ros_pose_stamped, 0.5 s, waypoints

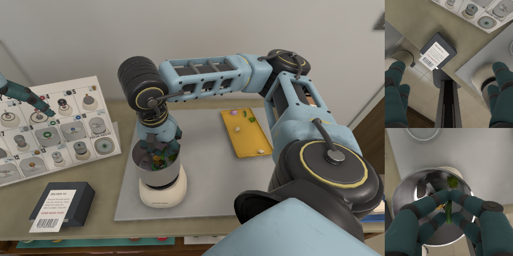R 370 -227 224, 12 -16 -98, -80 -60 0, 0, tips 18 -5 130, 19 8 130, -19 10 131, -19 -11 131. L 577 0 332, 0 0 -100, 0 -100 0, 112, tips 19 66 131, 19 -66 131, -19 -66 131, -19 66 131. Base. Head -46 46. Camera 110 -59 609, 47 -50 -72, -72 -69 0
right_pose: {position: {x: 0.3704, y: -0.2270, z: 0.2239}, orientation: {x: 0.889, y: -0.447, z: 0.090, w: 0.046}}
right_gripper: {position: 0.0000}
right_thumb: {thumb_x: 0.0184, thumb_y: -0.0049, thumb_z: 0.1302}
right_index: {index_x: 0.0186, index_y: 0.0080, index_z: 0.1304}
right_middle: {middle_x: -0.0186, middle_y: 0.0103, middle_z: 0.1308}
right_ring: {ring_x: -0.0186, ring_y: -0.0108, ring_z: 0.1307}
left_pose: {position: {x: 0.5768, y: 0.0001, z: 0.3321}, orientation: {x: -1.000, y: 0.000, z: 0.001, w: 0.001}}
left_gripper: {position: 0.1117}
left_thumb: {thumb_x: 0.0186, thumb_y: 0.0661, thumb_z: 0.1310}
left_index: {index_x: 0.0186, index_y: -0.0661, index_z: 0.1310}
left_middle: {middle_x: -0.0186, middle_y: -0.0661, middle_z: 0.1310}
left_ring: {ring_x: -0.0186, ring_y: 0.0661, ring_z: 0.1310}
base: {forward: 0.0000, left: 0.0000, turn_left: 0.000}
head: {pan: -0.810, tilt: 0.807}

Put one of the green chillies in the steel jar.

right_pose: {position: {x: 0.3701, y: -0.2248, z: 0.2139}, orientation: {x: 0.889, y: -0.447, z: 0.089, w: 0.043}}
right_thumb: {thumb_x: 0.0184, thumb_y: -0.0023, thumb_z: 0.1291}
right_index: {index_x: 0.0186, index_y: 0.0050, index_z: 0.1284}
right_middle: {middle_x: -0.0186, middle_y: 0.0055, middle_z: 0.1289}
right_ring: {ring_x: -0.0186, ring_y: -0.0066, ring_z: 0.1294}
left_pose: {position: {x: 0.5768, y: 0.0001, z: 0.3320}, orientation: {x: -1.000, y: 0.000, z: 0.001, w: 0.001}}
base: {forward: 0.0001, left: 0.0001, turn_left: 0.000}
